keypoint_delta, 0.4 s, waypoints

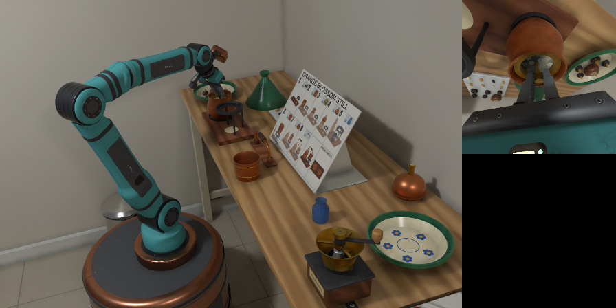R -116 740 1798, 28 89 37, -79 0 61, 17. Camera 872, -4 50 86, 100 9 0

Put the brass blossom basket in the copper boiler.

R500502500515501488485501512
